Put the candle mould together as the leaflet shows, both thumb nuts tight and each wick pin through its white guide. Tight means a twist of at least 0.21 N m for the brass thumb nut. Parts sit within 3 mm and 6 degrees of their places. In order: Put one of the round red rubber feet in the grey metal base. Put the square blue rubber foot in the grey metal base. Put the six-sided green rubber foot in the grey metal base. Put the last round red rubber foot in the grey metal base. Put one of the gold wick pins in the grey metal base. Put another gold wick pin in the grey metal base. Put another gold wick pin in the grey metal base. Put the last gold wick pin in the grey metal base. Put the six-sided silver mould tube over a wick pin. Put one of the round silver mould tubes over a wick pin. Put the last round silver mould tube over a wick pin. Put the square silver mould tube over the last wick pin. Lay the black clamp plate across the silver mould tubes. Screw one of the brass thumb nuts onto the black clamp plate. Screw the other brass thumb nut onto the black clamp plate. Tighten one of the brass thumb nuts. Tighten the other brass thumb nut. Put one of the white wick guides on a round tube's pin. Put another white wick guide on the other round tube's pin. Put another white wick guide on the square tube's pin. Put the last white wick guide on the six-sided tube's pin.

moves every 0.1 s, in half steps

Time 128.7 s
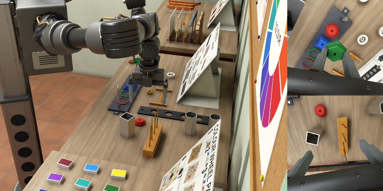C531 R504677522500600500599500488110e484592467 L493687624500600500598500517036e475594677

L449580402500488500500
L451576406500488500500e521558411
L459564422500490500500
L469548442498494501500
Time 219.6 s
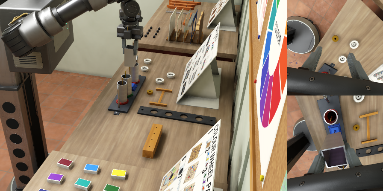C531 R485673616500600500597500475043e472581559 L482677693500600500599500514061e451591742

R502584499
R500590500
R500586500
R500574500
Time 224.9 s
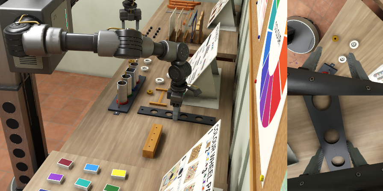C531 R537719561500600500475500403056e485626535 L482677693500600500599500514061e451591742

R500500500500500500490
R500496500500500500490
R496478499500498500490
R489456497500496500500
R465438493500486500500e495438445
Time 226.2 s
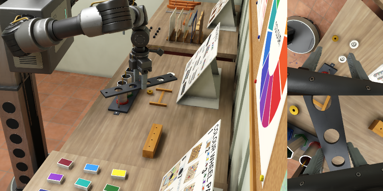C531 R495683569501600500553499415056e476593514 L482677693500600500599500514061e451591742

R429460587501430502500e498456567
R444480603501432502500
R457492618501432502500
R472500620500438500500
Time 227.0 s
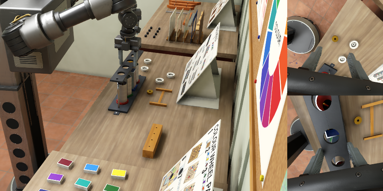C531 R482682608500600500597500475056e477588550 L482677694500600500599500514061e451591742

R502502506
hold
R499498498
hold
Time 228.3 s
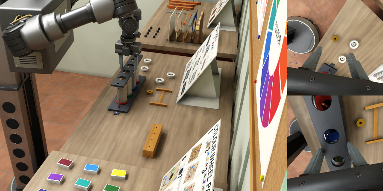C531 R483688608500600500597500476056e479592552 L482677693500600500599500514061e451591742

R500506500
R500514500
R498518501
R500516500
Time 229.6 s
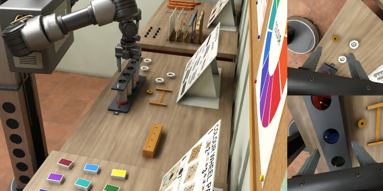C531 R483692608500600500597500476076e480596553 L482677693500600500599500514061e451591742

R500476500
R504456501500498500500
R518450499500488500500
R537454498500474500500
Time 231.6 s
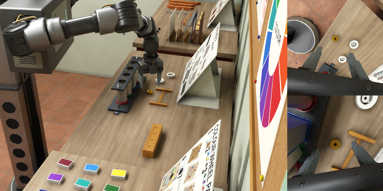C531 R508710608500600500594500535076e482610560 L482677693500600500599500514061e451591742

R499528498500484500500
R500536500500486500500
R500536500
R500528500
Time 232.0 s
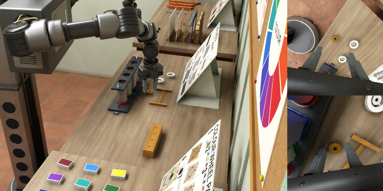C531 R508717607500600500590500544044e482616560 L482677693500600500599500514061e451591742

R500516500e502518499
Re503510495
hold
hold
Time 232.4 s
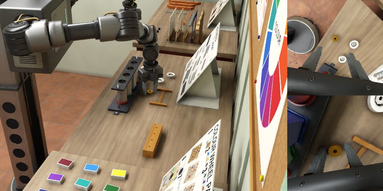C531 R508719607500600500590500544044e482618560 L482677693500600500599500514061e451591742

R500500500500498500460
R500500500500498500460
R500500500500500500460
R498498499500500500468
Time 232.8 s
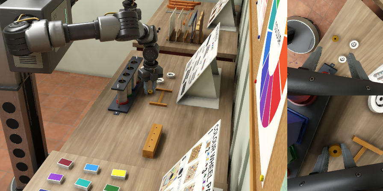C531 R508719608500600500590500544029e482618560 L482677693500600500599500514061e451591742

hold
hold
R500496500
R502478499
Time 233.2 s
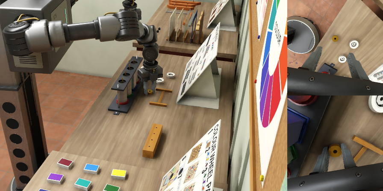C531 R508719607500600500589500545029e483618560 L482677693500600500599500514061e451591742

R499456498
R494426493500496500500
R485406485500488500500
R471400463500472500500
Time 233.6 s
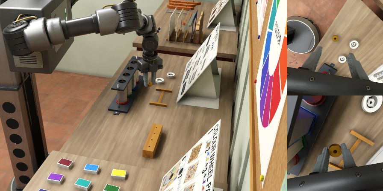C531 R507704606501600500588499548029e482607556 L482677693500600500599500514061e451591742

R453408443501456502500
R441412430501444502500
R435422423499438502500
R432444420499436502500
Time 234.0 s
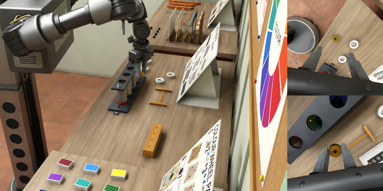C531 R496686592501600500564499577029e478589539 L482677693500600500599500514061e451591743

R429464418499434502500
R432482422499438502500
R439492426501442502500
R453500443501454502500
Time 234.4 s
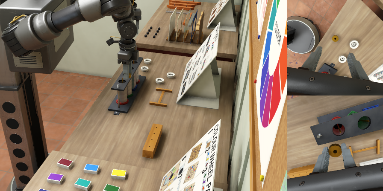C531 R482681576500600500523499597029e473581522 L482677693500600500599500514061e451591743

R468506461498468501500
R482506482498484501500
R495502495
hold
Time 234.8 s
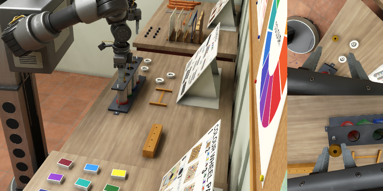C531 R477682571500600500509500600029e472580518 L482677693500600500599500514061e451591742

hold
hold
hold
R486502502
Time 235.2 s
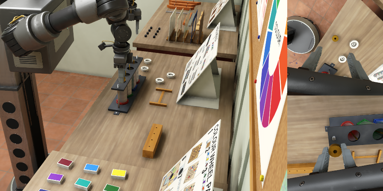C531 R477682571500600500509500600029e472580518 L482677693500600500599500514061e451591742

R473506501
R475512501
R486518502
R496520501
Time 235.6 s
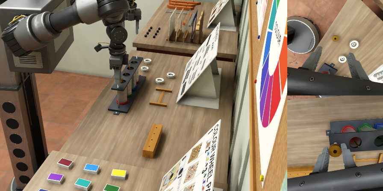C531 R473684571500600500509500600029e473582519 L482677693500600500599500514061e451591742

R500520500 L500500500
R500518500
R498516499
R499508498
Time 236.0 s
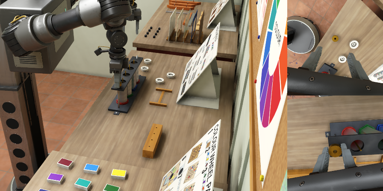C531 R473688571500600500509500600029e475585520 L482677693500600500599500514061e451591743

R499504498e499496502
hold
hold
L501518498500498500484
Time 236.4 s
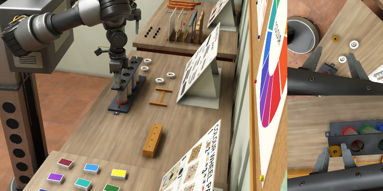C531 R473688571500600500509500600029e475584520 L482677694500600500599500514061e451591743

L501536496
L503548495500498500500e517516495
L503550495
L501552496500498500500
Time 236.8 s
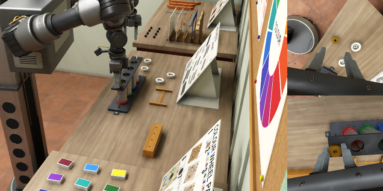C531 R473688571500600500509500600029e474584520 L482687693500600500599500515045e455595741

L501556496499496498500e519542501
L502572493499496498500e525560501
L502584493500496500500e529572498
L502578493500496500500e525562493
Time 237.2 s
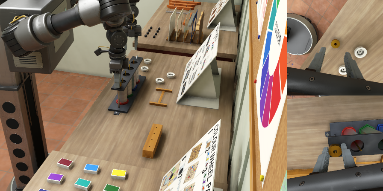C531 R473688571500600500509500600029e475584520 L483702692500600500598500518045e460606741

L503558495499496498500
L501530496
L499510498
hold
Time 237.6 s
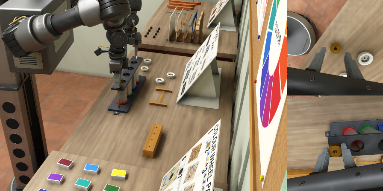C531 R473688571500600500509500600029e474584520 L483710691500600500598500519045e462612740

hold
L502504499500512500500
L502512499500524500500e501518502
L502522499500528500500e502528501
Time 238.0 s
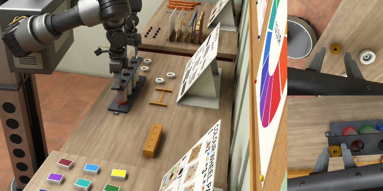C531 R473688571500600500509500600029e474584520 L483711691500600500600500509045e462613740

L500530500500528500500e506526498
L500534500500518500500e507522496
L500534500e505524496
L500524500
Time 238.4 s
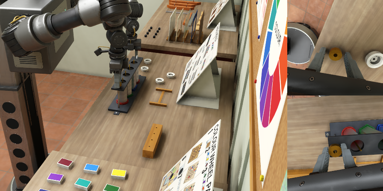C531 R473688571500600500509500600029e474584520 L483719691500600500600500498045e464619740

hold
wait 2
L500498500500500500460
L500500500500500500460
L499500498500500500460
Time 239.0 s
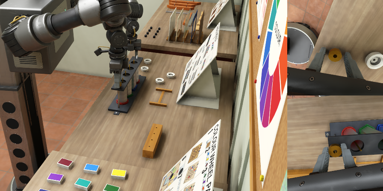C531 R473688571500600500509500600029e474584520 L483719691500600500600500498038e463619740

L499500498500500500462
hold
hold
L501490498
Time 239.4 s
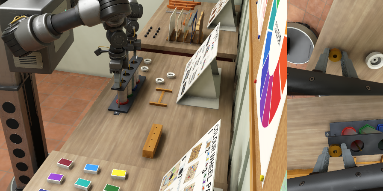C531 R473688571500600500509500600029e474584520 L483719691500600499600500498029e464620740

L501472498
L504450486502492499500
L509430466502480499500
L515420442501466502500
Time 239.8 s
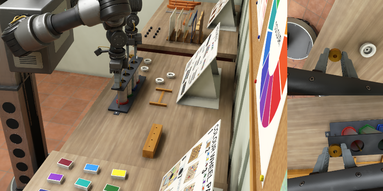C531 R473688571500600500509500600029e474584520 L484707686501600500600499508029e465614739

L520418424501454502500e548438441
L523420412501448502500e552434427
L524420408498446501500e545436423
L523424406498444501500e538434421
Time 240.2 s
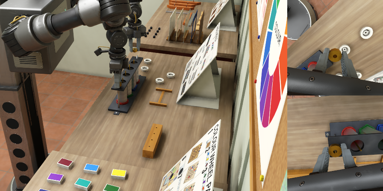C531 R473688571500600500509500600029e474584520 L489690668501600500589499545029e475601725

L525430406498442501500e531422410
L525448406500442500500
L524474408501446502500
L519494422498454501500
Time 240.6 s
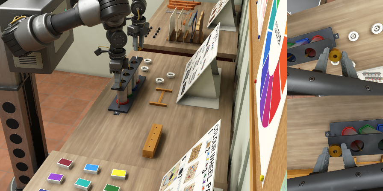C531 R473688571500600500509500600029e474584520 L494681648500600501564500577029e482589706

L515504444498466501500
L508506469500480500500
L503504487
L501500498499498498500
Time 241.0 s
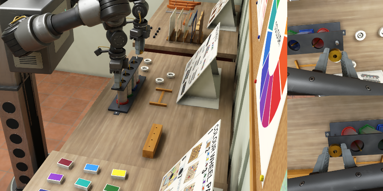C531 R473688571500600500509500600029e474584520 L496682642500600500554500584029e485590698

hold
hold
L488502508
L477506515
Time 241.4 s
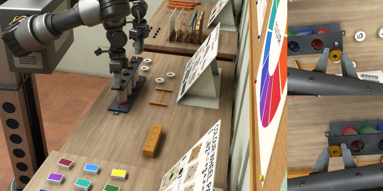C531 R473688571500600500509500600029e474584520 L494682644500600500553500585029e485590699

L481512514
L490518507e502508506
L497520503e504510499
L498520501e504508501
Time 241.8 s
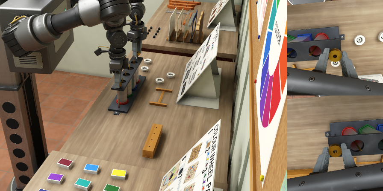C531 R473688571500600500509500600029e474584520 L492686645500600500553500584029e485592701

L499518498
L501516498
L502510499
L500504500
hold
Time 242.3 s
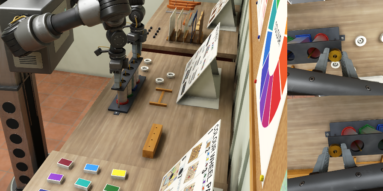C531 R473688571500600500509500600029e475584520 L492688645500600500553500584029e486594700

hold
R499504498500548500500 L500504500500548500500
R499504498500596500500 L500504500500596500500
R499504498500616500500e502506499 L500504500500616500500e499496498
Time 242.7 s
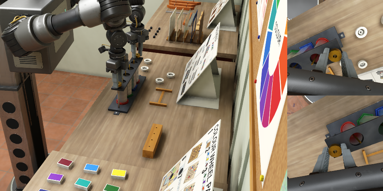C531 R473688571500600500551500586029e475585520 L492688645500600500584500554029e486594700

R499504498500618500500 L500504500500618500500
R499504498500620500500 L499504498500620500500
R499504498500618500500e501504498 L499504498500618500500e499496496
R499504498500618500500 L499504498500620500500
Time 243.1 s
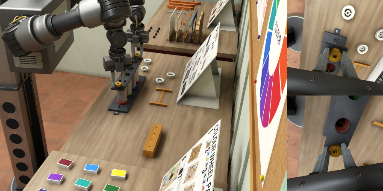C531 R473688571500600500598500518029e475586519 L492688645500600500596500471029e486592700

R499504498500618500500 L498504499500620500500
R499504498500620500500e501504498 L498504499500620500500e501494496
R498504499500622500500 L498504499500620500500
R498504499500620500500 L498504499500620500500
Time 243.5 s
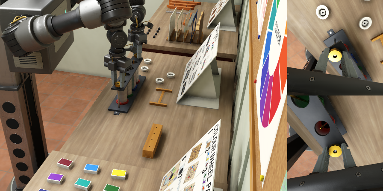C531 R473688571500600500577500436029e475586519 L492688645500600500540500408029e485591699

R498504499500620500500e501504498 L498504499500622500500e501496498
R498504499500620500500 L496504501500620500500
R498504499500618500500 L496504501500618500500
R498504499500620500500e501506498 L496504501500620500500e499494498
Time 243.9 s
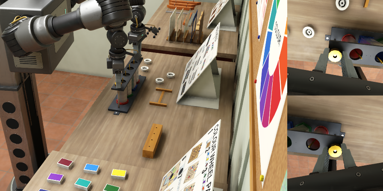C531 R473688571500600500501500400029e476588519 L492688645500600500455500411029e485590699

R498504499500618500500 L496504501500620500500
R498504499500618500500 L497504503500620500500
R498504499500620500500e502504499 L497504503500620500500e499496498
R498504499500620500500 L499504502500620500500
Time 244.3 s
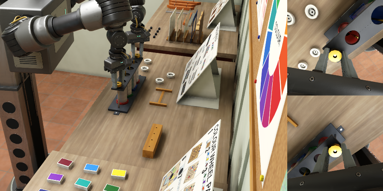C531 R473688571500600500424500435029e476588518 L492688645500600499403500477029e485589698

R498504501500618500500 L499504502502618499500
R498504501500618500500e501506498 L499504502502618499500e500494494
R498504501500620500500 L499504502500620500500
R498504501500620500500 L499504502500620500500
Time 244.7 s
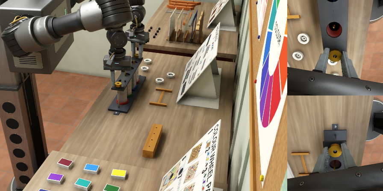C531 R473688571500600500401500515029e476589518 L492688645500600500419500559029e485588697

R498504501502620499500e501504498 L499504502500620500500e499494496
R498504501502618499500 L501504502500618500500
R500504500500612500500 L501504502499612498500
R500504500501572502500 L501504502499572498500
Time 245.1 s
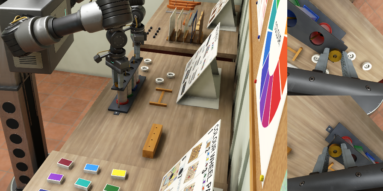C531 R473688571500600500443500582029e476590518 L492688645500600500487500599029e484587697

hold
hold
R500504500500502500500
hold
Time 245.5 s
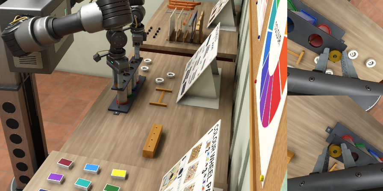C531 R473689571500600500447500585029e476590517 L492688645500600500491500600029e484587697

hold
R500504500500492500514 L501504502500494500514
R500504500500478500510 L501504502500478500510
R500504500500440500500e499496504 L501504502500440500500e499500498
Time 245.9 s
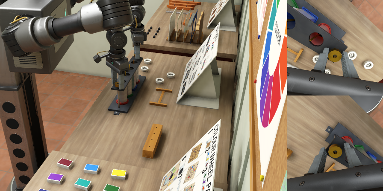C531 R473689571500600500437500578039e477591517 L492689645500600500479500598038e484587697

R500500500500402500500 L501502502500402500500
R500498500500384500500 L500498500500384500500
R498498501500380500500e499494504 L499498498500380500500e501506504
R500500500500380500500 L499500498500380500500
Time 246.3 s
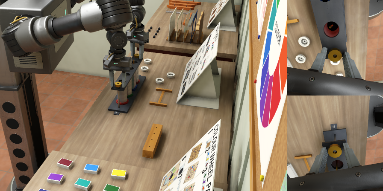C531 R473689571500600500400500505039e476589518 L492689645500600500413500550039e485588697

R500500500500380500500 L500500500500382500500e501504504
R500500500500380500500 L501500502498382501500
R500498500499380498500e500492506 L500500500498380501500e499504502
R500500500499382498500 L498500501500380500500
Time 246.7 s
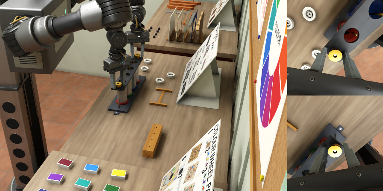C531 R473689571500600500433500426039e476589518 L492689645500600500406500465039e485589698

R500500500500380500500 L500500500500380500500
R499500498500380500500e497494503 L500500500500382500500
R500500500500380500500 L500500500500380500500e500502500
R500500500500380500500 L498500499500380500500
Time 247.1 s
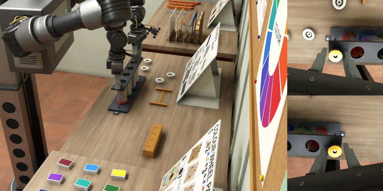C531 R473689571500600500515500401039e475587519 L492689645500600500467500405039e485590699

R500498500500378500500 L498498499500378500500
R500498500500380500500 L500500500501380502500e502502506
R500500500500380500500 L501500502500380500500
R500500500500382500500e497492505 L500500500500382500500
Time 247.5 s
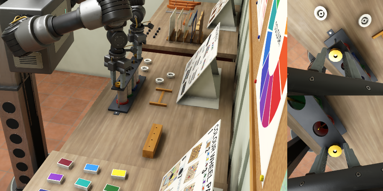C531 R473689571500600500585500448039e475587519 L492689645500600500552500414039e485591699

R498500501500380500500 L500500500500382500500
R498498501500378500500 L500498500500378500500e501504502
R500500500500380500500 L500500500500380500500
R500500500500380500500 L500500500498380501500
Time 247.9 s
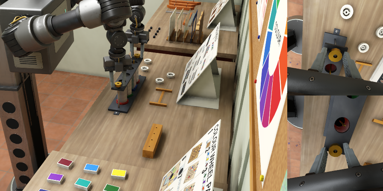C531 R473689571500600500594500534039e475586519 L492689645500600500599500486039e486592700

R500500500500380500500e499494502 L500500500498380501500e501504504
R500500500500382500500 L500500500500382500500
R500500500500382500500 L499500498501382502500
R499500498500380500500e496494501 L499500498501380502500e502504501
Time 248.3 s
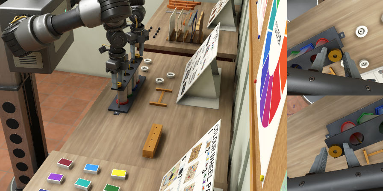C531 R473689571500600500534500594039e475586520 L492689645500600500574500568039e486594700

R499498498500390500500 L500500500500390500500
R500498500500428500500 L498498501500428500500
hold
L500500500
